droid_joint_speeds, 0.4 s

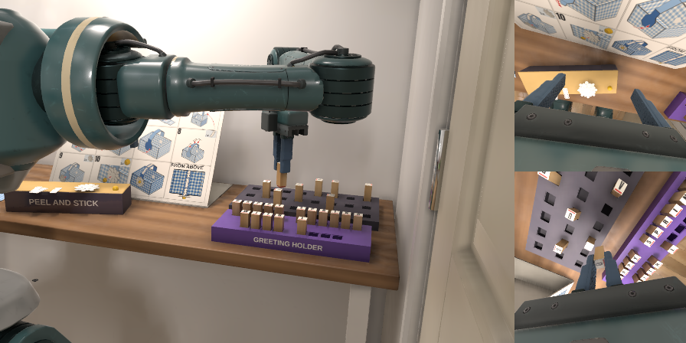R joints 99 83 -94 112 92 -93 77, 381 -411 118, 1 0 -100, -76 -66 -1, 15. L joints 99 12 -88 105 -80 91 -87, 356 -26 148, -1 0 -100, 0 -100 0, 110. Torso joints 342. Base. Camera -530 -570 353, 94 22 -26, 23 -97 3

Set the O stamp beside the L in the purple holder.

[-0.05, 0.86, 0.13, 0.34, -0.02, -0.10, 0.64, 1.00, 0.00, 0.00, 0.00, 0.00, 0.00, 0.00, 0.00, 0.00, 0.000, 0.000, 0.000, 0.000]
